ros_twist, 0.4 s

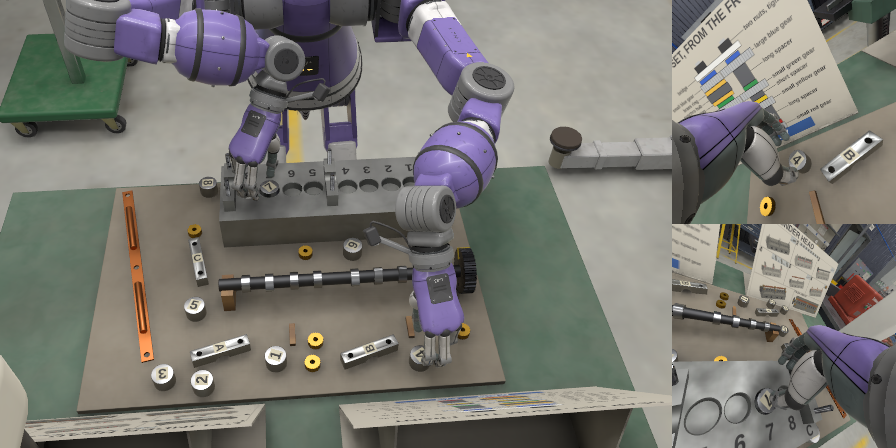R 409 -101 133, 0 0 -100, 81 -58 0, 44, tips 15 17 124, 24 76 125, 6 76 125, -10 40 65. L 723 147 77, 0 0 -100, -99 -17 0, 43, tips 15 -18 124, 23 -76 125, 6 -76 125, -10 -40 66. Base. Camera 1260 -48 1001, -65 6 -76, 8 100 1

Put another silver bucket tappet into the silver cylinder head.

right_twist: {linear: {x: 0.183, y: -0.115, z: -0.024}, angular: {x: 0.00, y: 0.02, z: 0.60}}
right_gripper: {position: 0.044}
right_thumb: {thumb_x: 0.000, thumb_y: 0.000, thumb_z: 0.000}
right_index: {index_x: 0.000, index_y: 0.000, index_z: 0.000}
right_middle: {middle_x: 0.000, middle_y: 0.000, middle_z: 0.000}
right_ring: {ring_x: 0.000, ring_y: 0.000, ring_z: 0.000}
left_twist: {linear: {x: 0.000, y: -0.001, z: 0.000}, angular: {x: 0.00, y: 0.00, z: 0.00}}
left_gripper: {position: 0.044}
left_thumb: {thumb_x: 0.000, thumb_y: 0.000, thumb_z: 0.000}
left_index: {index_x: 0.000, index_y: 0.000, index_z: 0.000}
left_middle: {middle_x: 0.000, middle_y: 0.000, middle_z: 0.000}
left_ring: {ring_x: 0.000, ring_y: 0.000, ring_z: 0.000}
cmd_vel: {linear: {x: 0.000, y: 0.000}, angular: {z: 0.000}}
